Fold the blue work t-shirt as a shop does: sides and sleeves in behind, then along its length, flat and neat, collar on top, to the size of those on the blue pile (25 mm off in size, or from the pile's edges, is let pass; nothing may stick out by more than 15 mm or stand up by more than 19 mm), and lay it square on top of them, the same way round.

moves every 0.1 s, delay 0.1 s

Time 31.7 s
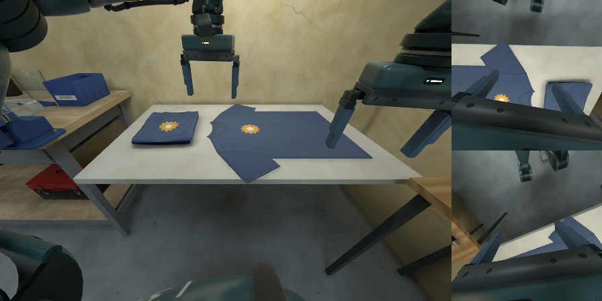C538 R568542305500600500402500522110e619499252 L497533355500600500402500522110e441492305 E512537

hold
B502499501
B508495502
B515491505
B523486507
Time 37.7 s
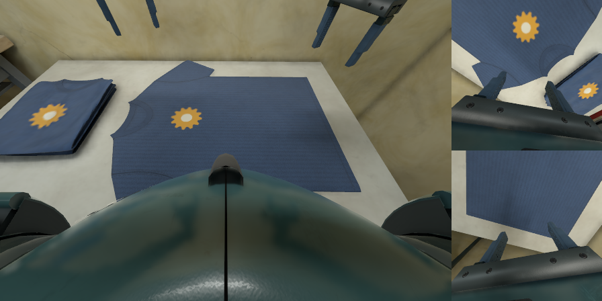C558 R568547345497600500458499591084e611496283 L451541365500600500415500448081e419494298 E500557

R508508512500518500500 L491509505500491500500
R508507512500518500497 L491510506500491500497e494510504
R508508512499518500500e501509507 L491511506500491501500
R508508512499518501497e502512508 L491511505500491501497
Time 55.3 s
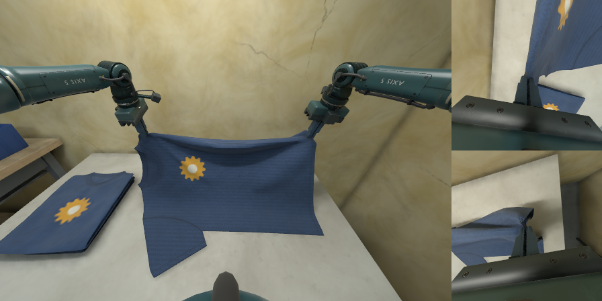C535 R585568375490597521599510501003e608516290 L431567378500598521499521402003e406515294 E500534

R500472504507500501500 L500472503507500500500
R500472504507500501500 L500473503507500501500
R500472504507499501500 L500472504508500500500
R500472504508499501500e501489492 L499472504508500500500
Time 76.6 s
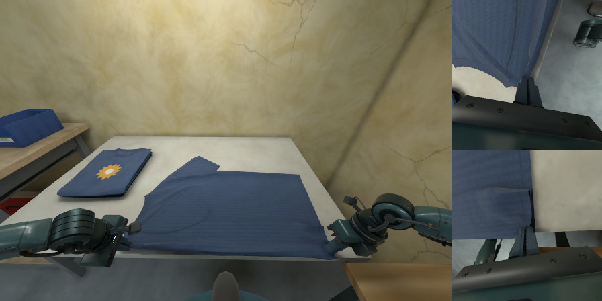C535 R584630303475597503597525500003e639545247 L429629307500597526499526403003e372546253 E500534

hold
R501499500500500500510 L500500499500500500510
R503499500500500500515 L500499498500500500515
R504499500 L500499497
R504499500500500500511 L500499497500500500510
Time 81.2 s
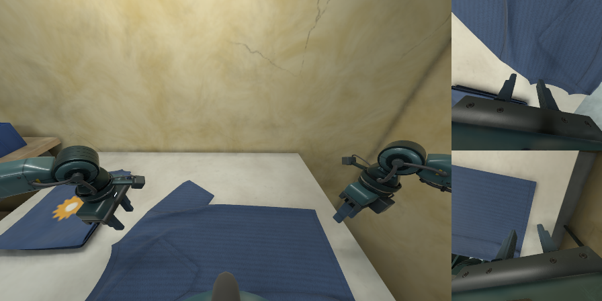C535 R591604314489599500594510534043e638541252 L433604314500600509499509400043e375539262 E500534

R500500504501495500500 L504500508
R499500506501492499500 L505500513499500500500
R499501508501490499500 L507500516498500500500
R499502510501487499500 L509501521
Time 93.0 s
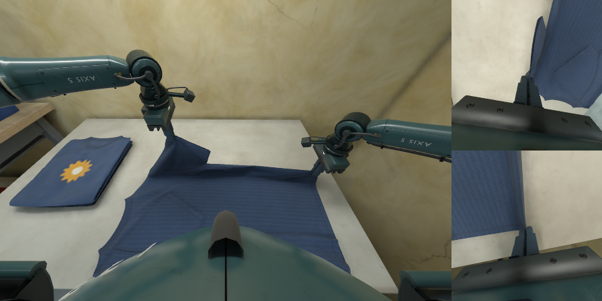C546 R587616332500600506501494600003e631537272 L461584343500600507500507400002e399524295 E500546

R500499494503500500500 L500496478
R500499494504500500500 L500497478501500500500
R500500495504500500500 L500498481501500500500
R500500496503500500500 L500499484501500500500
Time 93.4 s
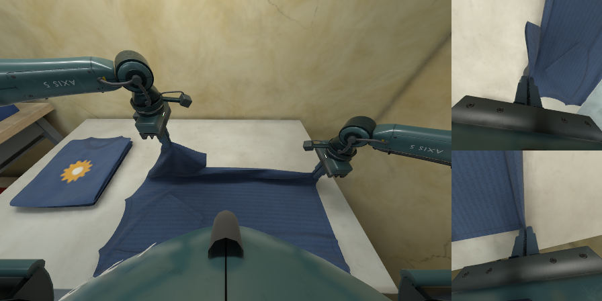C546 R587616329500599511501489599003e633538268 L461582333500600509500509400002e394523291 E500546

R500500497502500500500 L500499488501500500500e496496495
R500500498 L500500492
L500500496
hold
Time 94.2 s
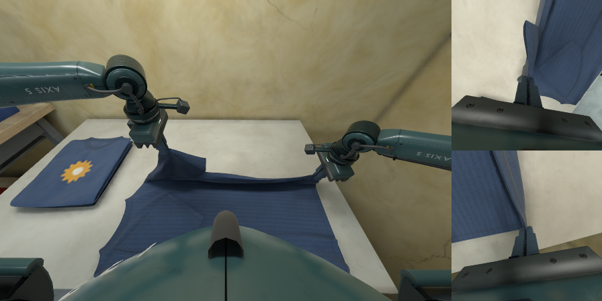C546 R587616328500599513501487599003e633538266 L461582329500599510500510401002e393523290 E500546

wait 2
R500500501 L500500501 B499500500
R500500502 L500500502 B498500500
R500500503501500500500 L500500503 B496500500
R500500505 L500500505 B495500500
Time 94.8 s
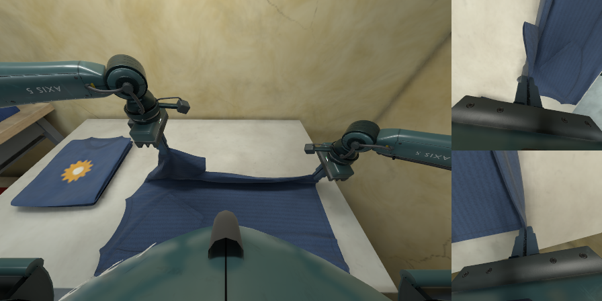C546 R587616329500599514501486599003e633538267 L461583329500599510500510401002e393523290 E500546

R500500506 L500500506 B494500500
R500500507 L500500507 B493500500
R500500508 L500500509 B492500500
R500499510 L500499510 B490500500
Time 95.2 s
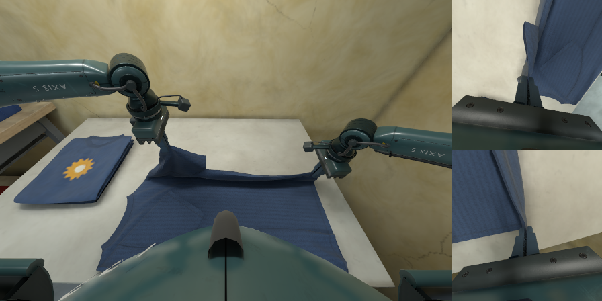C546 R587616332500599514501486599003e632538269 L461583333500599510500510401002e394523291 E500546

R500500511 L500500510 B489500500
R500500511 L500500511 B488500500
R500500512 L500500513 B488500500
R500500514 L500500513 B487500500
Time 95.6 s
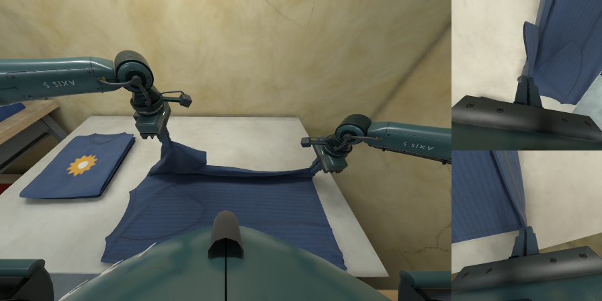C546 R587616337500599514501486599003e630538273 L461582338500599510500510401002e396523293 E500546

R500500514 L500500514 B486500500
R500499514 L499500514 B485500500
R500499515 L499500515501500500500 B484500500
R500500516 L500500516 B484500500
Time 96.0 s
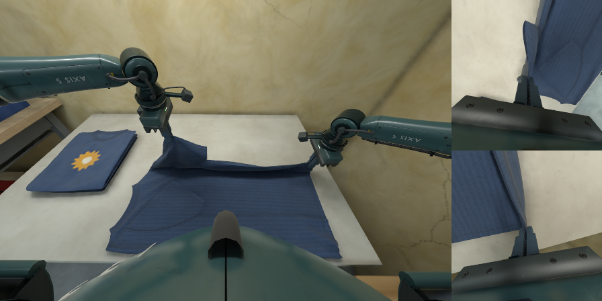C546 R587616343500599514501486599003e628538277 L461582344500599510500510401002e399524295 E500546

R500500516 L500500516 B484500500
R500500516 L500500516 B484500500
R500500516 L500500516 B484500500
R500500516 L500500516 B484500500
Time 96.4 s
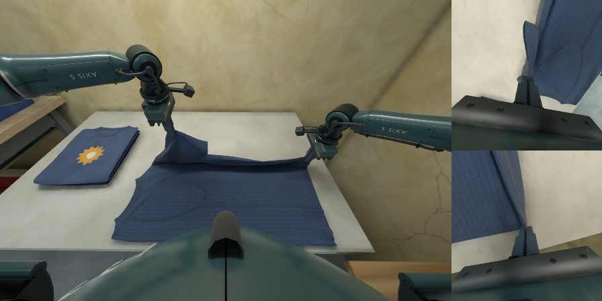C546 R587616351500599514501486599003e624539282 L461582352500599510500510401002e402524298 E500546

R499500516 L500500516 B484500500
R500500516 L499500515 B484500500
R500500516 L500500515e510497506 B484500500
R500499515e491499510 L500500515 B485500500
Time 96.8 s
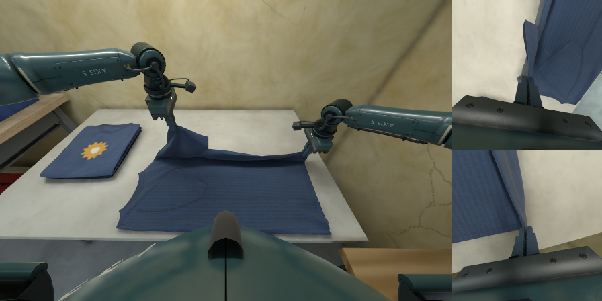C546 R587616358500599514501486599003e621539287 L461582358500599511500511401002e406524301 E500546

R500499515e491499510 L500499515 B485500500
R500499514e491500510 L499500514 B486500500
R500501513 L500500512 B487500500
R500500513 L500500512 B488500500
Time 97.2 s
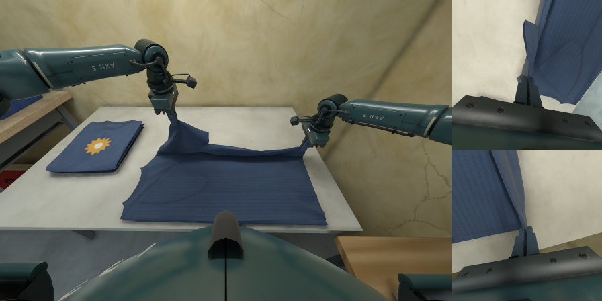C546 R587616365500599514501486599003e617539292 L461582365501599511500511401002e410524304 E500546

R499500511 L500500512 B488500500
R500500510 L500500510 B489500500
R500500509 L500500509 B491500500
R500500508 L500500508 B492500500
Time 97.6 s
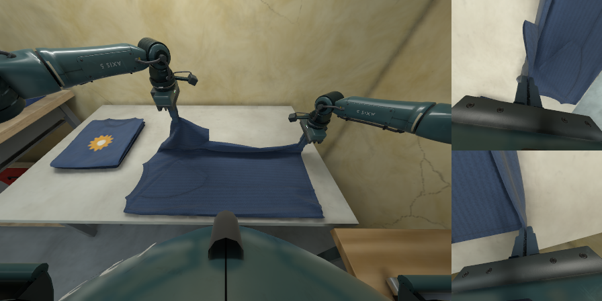C546 R587615369500599514501486599003e614540294 L461582369501599511500511401002e413525305 E500546

R500500507 L500500507 B493500500
R500500505 L500500505 B494500500
R500500504 L500500504 B496500500
R500500503 L500500503 B497500500
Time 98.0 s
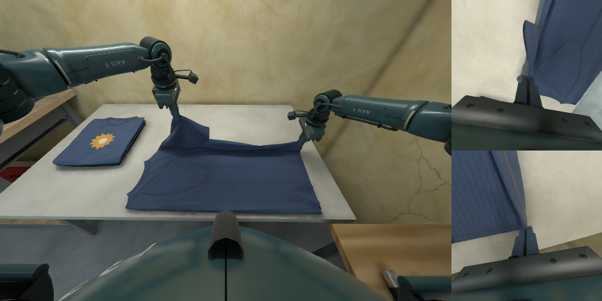C546 R587615371500599514501486599003e612540296 L461582372501599511500511401002e415525306 E500546

R500500502 L500500502
R500500501
hold
hold
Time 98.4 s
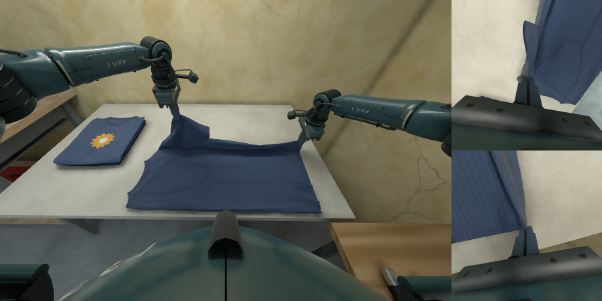C546 R587615372500599514501486599003e611540296 L461582372501599511500511401002e415525306 E500546

hold
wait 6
R500500499501500500500 L500500497501500500500
R500500499502500500500 L500501493502500500500
R500500498503500500500 L500502489503500500500
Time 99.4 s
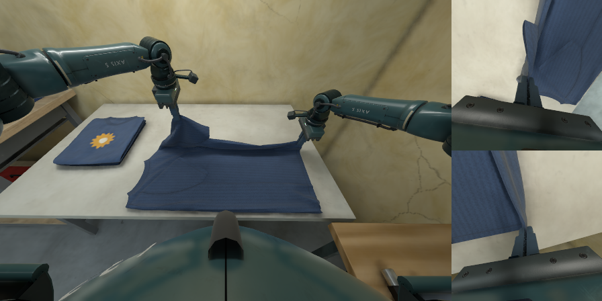C546 R587616371500599515501485599003e612540295 L461582371500599512500512401002e413525305 E500546

R500500497505500500500 L500503487504500500500
R500501496506500500500 L500504483504500500500
R500501496506500501500 L500505480505500500500
R501501496507500500500 L500507479506500500500
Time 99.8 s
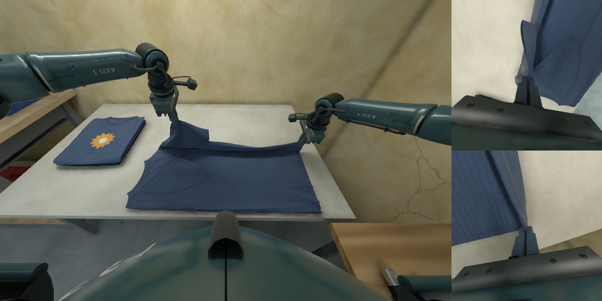C546 R587616370500597523501477597003e616540292 L461584363500598519500519402002e406525301 E500546

R500501495507500500500 L500508479505500500500
R500501495507500500500 L500509479505500500500
R500501495507500500500 L500510480505500500500
R500501495507499500500 L499511480505500500500
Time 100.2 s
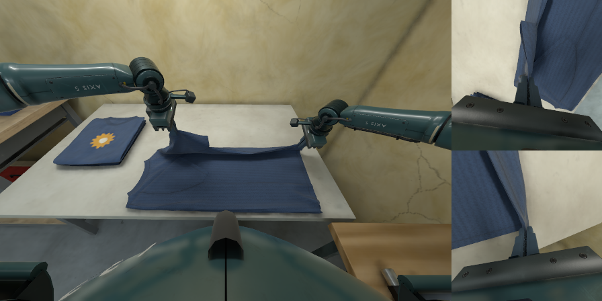C546 R587616367500594535500465594003e621540287 L461589353500596528500528404002e399526296 E500546

R500502496506500500500 L500512481505500500500
R500503496506500500500 L500513482505500500500
R500502495507500500500 L500514483505500500500
R500502495506500500500 L500515483505500501500e492504494
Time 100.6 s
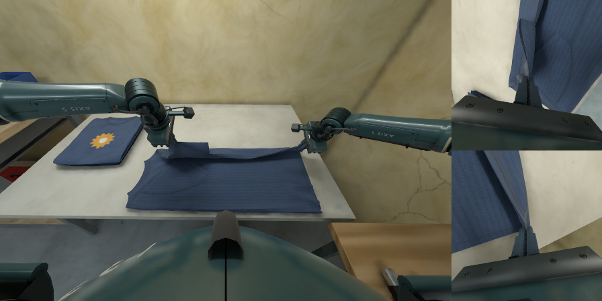C546 R587617366500590543500457590003e624541283 L461594346501594534500534406002e394528293 E500546

R500503496506500500500 L499515483505500501500e494503495
R500503496506500500500 L500516485505500500500e495506496
R500503495506500500500 L499518485504500500500e496509497
R500503496506500500500 L499518486504500500500
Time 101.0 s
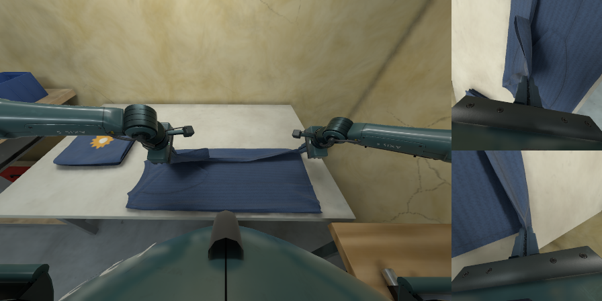C546 R587618364500586551500449586003e627542279 L460601338500591541500541409002e392531291 E500546

R500503496506500500500 L500518487505500500500
R500503496507500501500 L500519487505500500500
R500504496507500501500 L500519487505500500500
R500505496506500500500 L500520488504500500500
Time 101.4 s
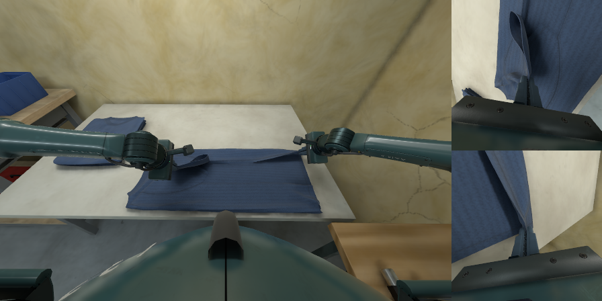C546 R587620362500581559500441581003e629544276 L460610333500588548500548412002e391537290 E500546

R500505496506500500500 L500520490504500500500
R500504497505500500500 L499517492504500500500
R500503497504500500500 L499514493503500500500
R500502498504500500500 L500511495502500500500
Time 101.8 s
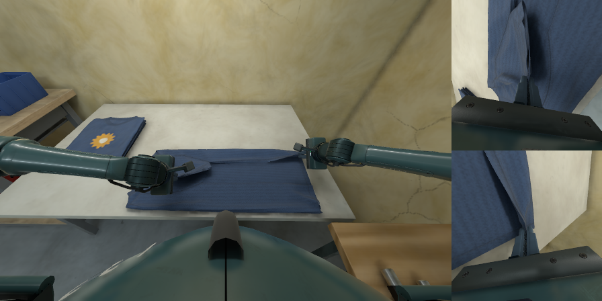C546 R587622360500576565500435576003e630547273 L460617329500585552500552415002e391542290 E500546

R500502498 L500508497e502502502
R500501499501500500500 L500504499
R500501500 L500501500
hold
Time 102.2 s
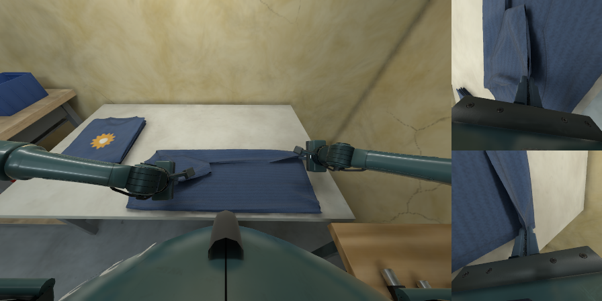C546 R587623360500574567500433574003e630547272 L460620328500585553500553415002e391543291 E500546

hold
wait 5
R500501499 L500502499501500500500
R501502498 L500503498
R501503496 L500505496
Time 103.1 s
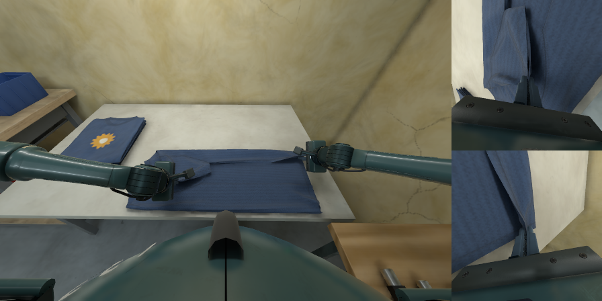C546 R587623359500575567500433575003e630548272 L460621328500585553500553415002e391544290 E500546

R501504495 L500506495501500500500
R501504495 L501507496
R501504495 L501507496
R501503496 L500505496
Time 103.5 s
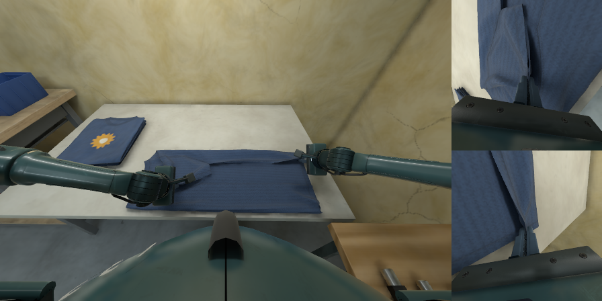C546 R587625357500574567500433574003e631548271 L460624326500584554500554416002e391546291 E500546

R501503497 L500503497501500500500
L500502499
hold
hold
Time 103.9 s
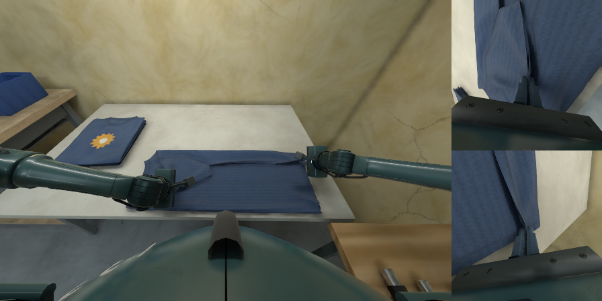C546 R588626356500574567500433574003e631549270 L460625325500584555500555416002e392547291 E500546

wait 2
R500499501500500500510 L500499502500500500510
R500498502500500500512 L500498503500500500512
R500497503 L500498503
R500497503500500500509 L500498503500500500507
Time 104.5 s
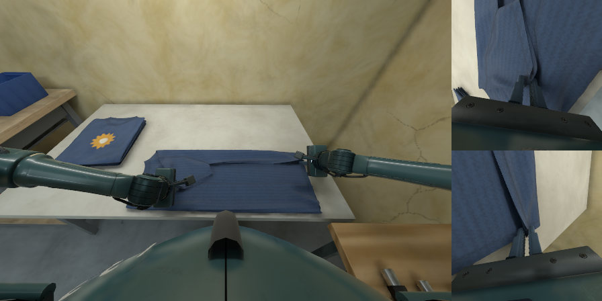C546 R588625357500575567500433575015e631548271 L460624326500584555500555416014e392547291 E500546

R500498503 L500498503
R500498502 L500498502
R500498498 L500498499
R500498493499500500500 L500498494
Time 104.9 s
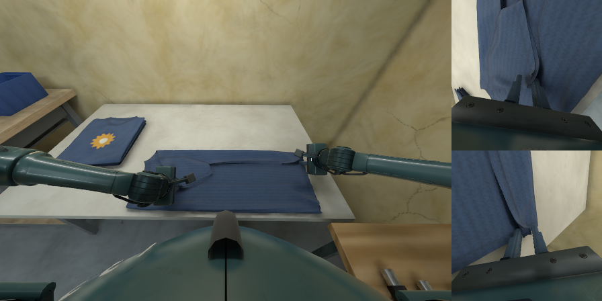C546 R588624358500575567500433575022e631548271 L460623327500584555500555416021e391546291 E500546

R500498489497500500500 L500497489499500500500
R500496486496500500505 L500496487497500500506
R501491484493500500500 L500492487494500500500
R500487484490500500509 L501487487492499500506
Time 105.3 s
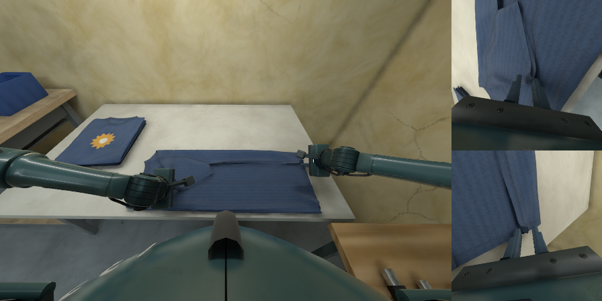C546 R588622352500578563500437578027e633546267 L460622322500586552500552414027e390545289 E500546

R499483488488501500500 L501484491490498499500
R499480492486502500505e499485506 L501482496488496498505e499481500
R497479495485502501500 L501480499487494497500
R496479496485503502504 L502480501487492497504
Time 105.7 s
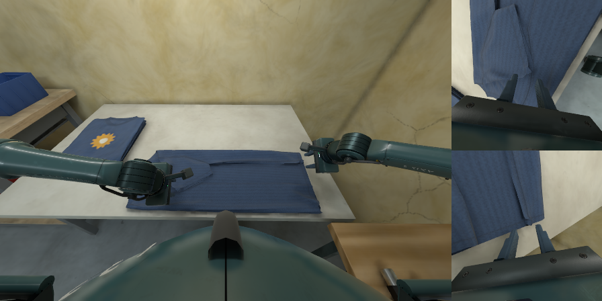C546 R587614348501588547502453588038e632540269 L461614319500593537505537407038e390538289 E500546

R493480495486503501500 L501481504488491497500
R490481495487503501500 L501482508489491497500
R487483495488504501500 L501484512490490498500
R486485497489504501504 L502486515492490498504
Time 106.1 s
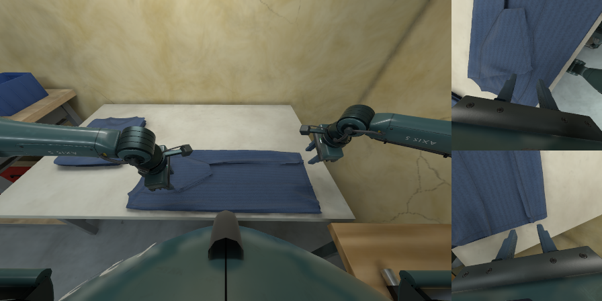C546 R584606346500596527508473596042e629536275 L461606321500598520519520404042e391533290 E500546

R488488498491503501500 L502489514494491498500
R490491499494503500500 L501491512496493499500
R492494499496503500500e493493509 L500493509497495500500
R494496499497502500500 L500496507498496500500e504497503
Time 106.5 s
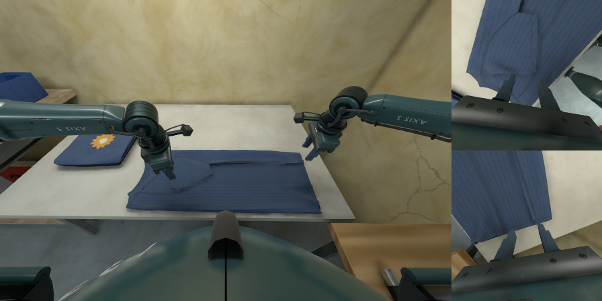C546 R578601345500599516513484598046e626533280 L462601327500599512531511406046e393532292 E500546

L500498504e501497501
R499499500 Le500498500
hold
hold
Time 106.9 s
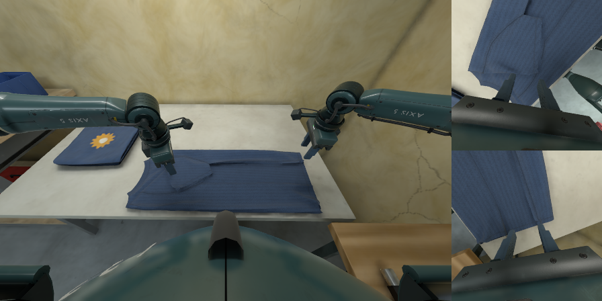C546 R577599345500599514514486598046e625532281 L462599328500599510534510407046e394530293 E500546

R497500499500501501500 L501501502500497499500
R493501498 L501501504500494499500
R489502498499503500500 L502501507500492499500
R486501497498504501500 L503502509499489499500
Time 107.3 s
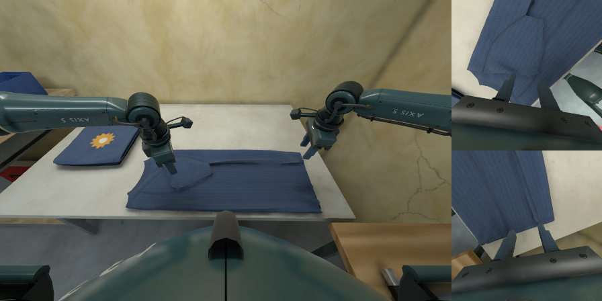C546 R575600344500599514516487598046e624532282 L462600330500599510540509409046e395531294 E500546

R483501496498505501500 L504503512499486499500
R480502495498506501500 L504502514499483499500
R478502495498506501500 L504502514499482499500
R478502495498506501500 L504503514499482499500
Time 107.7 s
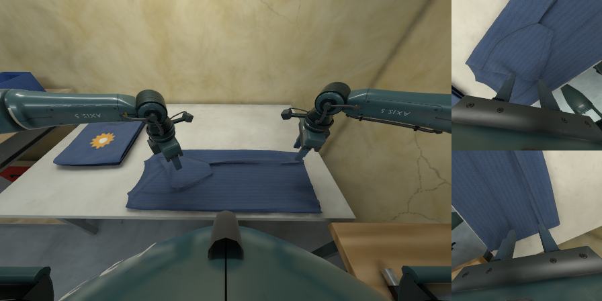C546 R567600342499599511524490596046e620532287 L464601335499600508560507420046e399532297 E500546

R478502494499507501500 L504503514499482499500
R479502494499507501500 L504502514499482500500
R479501495498506501500 L505502514499482500500e511499508
R478501495498506502500 L505502514499482499500e512498508
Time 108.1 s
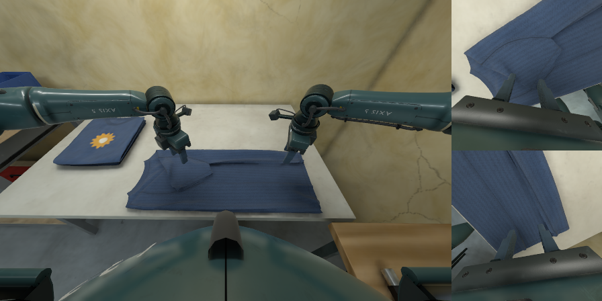C546 R557601340499600509534492594046e616532292 L466602341498600506580505440046e404532301 E500546

R478502495498506502500 L504502515499483499500
R478502495498506501500e487497511 L504502515499483500500
R479501495498507500500 L505503514499482500500
R479501495498507501500 L504503514500482500500
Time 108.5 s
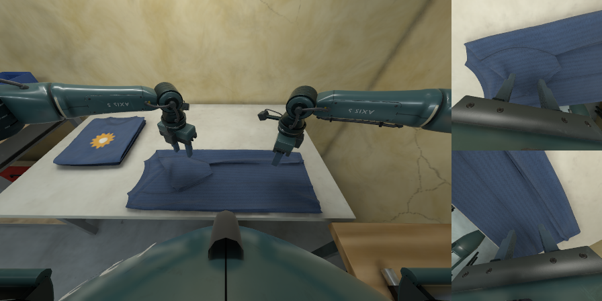C546 R547602338498600506543495590046e610531297 L468603348497600503593504464046e409533304 E500546

R478502495498506501500 L504502514500482500500
R479502495498506501500 L505502514499483500500
R479502495498506501500 L504503514499483500500
R478501495498506501500 L504502514500482500500
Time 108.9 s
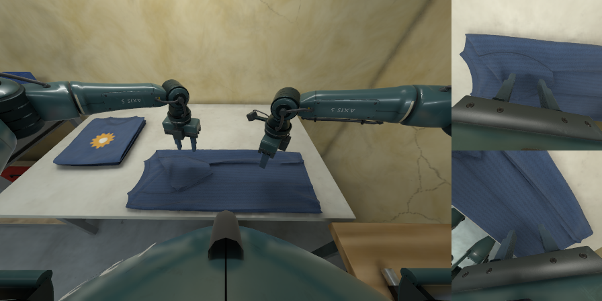C546 R537602336497600503553499585046e604532301 L470604355497600501600503494046e415534307 E500546

R478501495498506501500 L505502514500482500500
R478502495498507500500 L505503514499482500500
R479502495498507500500 L504503514499483501500
R479501495498506501503 L504502515500482501503
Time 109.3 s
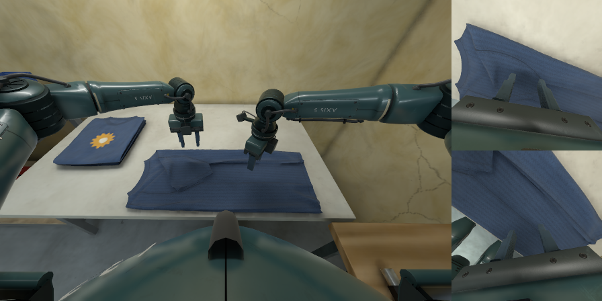C546 R528603334497600500561502580046e596532306 L472605361496600499598504519046e422536310 E500546

R479501495498506501500 L504502514500482501500
R478502495498506500500 L505502514500482501500
R478502495498506500500 L504503514500483501500
R478501495498506501500e483498506 L504502514500483501500
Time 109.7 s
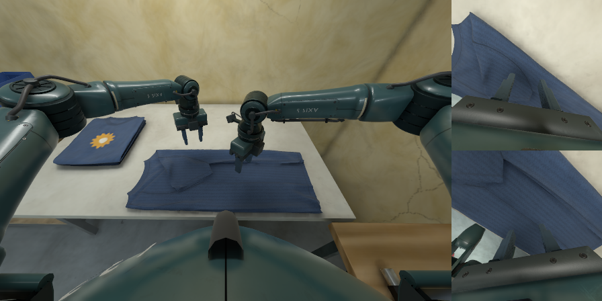C546 R518604332496600498568504573049e588533309 L474606367495600497589505545049e429538313 E500546

R481501496498506501500 L504502512500485501500
R485501497499505500500 L504502510500487501500
R489501497499503500500 L502502507500491500500
R492500498499502500500 L501501505500494500500
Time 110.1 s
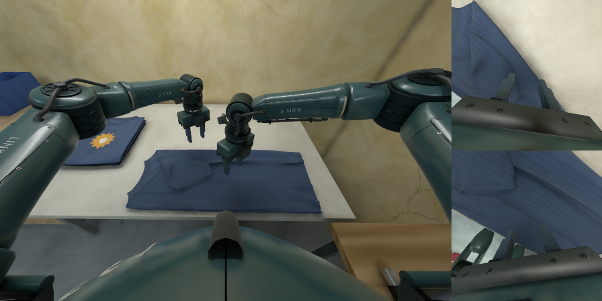C546 R510604330495600495574507567049e582533311 L476607372495600496577507564049e436540314 E500546

R496500499 L501500503
L501500501500499500500
hold
hold
